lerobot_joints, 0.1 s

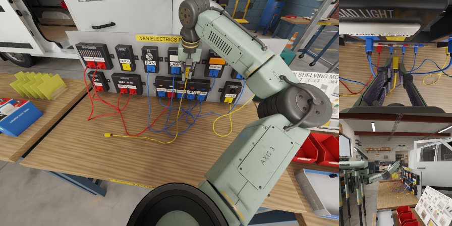R joints 48 106 -66 94 96 -102 48, 770 9 238, 26 0 -96, 1 -100 0, 13. Torso joints 600. Base. Head 8 46. Camera 236 12 531, 69 10 -72, 15 -99 0
{"j1.pos": 48.0, "j2.pos": 105.8, "j3.pos": -66.0, "j4.pos": 93.6, "j5.pos": 96.4, "j6.pos": -102.1, "j7.pos": 48.1, "grip.pos": 11, "t1.pos": 599.9, "forward.pos": 0.0, "left.pos": 0.0, "turn_left.pos": 0.0, "pan.pos": 8.4, "tilt.pos": 46.0}

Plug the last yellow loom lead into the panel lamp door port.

{"j1.pos": 47.7, "j2.pos": 105.8, "j3.pos": -66.1, "j4.pos": 93.2, "j5.pos": 96.3, "j6.pos": -102.1, "j7.pos": 48.0, "grip.pos": 0, "t1.pos": 600.0, "forward.pos": 0.0, "left.pos": 0.0, "turn_left.pos": 0.0, "pan.pos": 8.4, "tilt.pos": 46.0}
